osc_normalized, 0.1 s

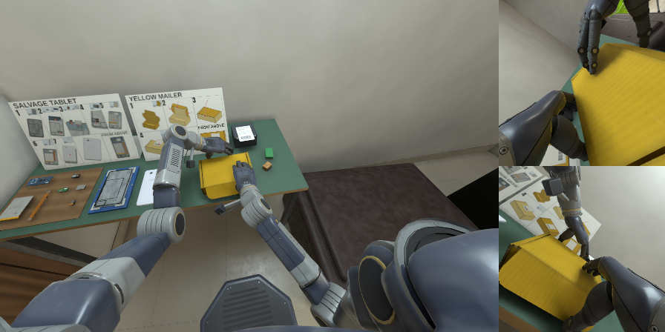R 510 -44 59, 52 3 -85, 85 6 53, 96, tips 15 -10 123, 21 106 124, 4 106 125, -13 107 122, -28 103 103. L 653 20 55, 30 -10 -95, -3 99 -12, 80, tips 15 1 124, 21 -94 125, 4 -94 126, -12 -95 122, -27 -95 107. Base. Camera 109 -14 616, 64 -12 -76, -18 -98 0

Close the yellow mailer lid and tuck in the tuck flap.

[-0.003, 0.002, -0.006, 0.000, 0.000, 0.000, -1.00, 0.000, 0.000, 0.000, 0.000, 0.000, 0.000, 0.000, 0.000, 0.000, 0.000, 0.000, 0.000, 0.000, 0.000, 0.000, 0.000, 0.000, 0.000, 0.000, 0.000, 0.000, -0.67, 0.000, 0.000, 0.000, 0.000, 0.006, -0.005, 0.000, 0.000, 0.000, 0.000, 0.000, 0.000, 0.000, 0.000, 0.000, 0.000, 0.000, 0.000]
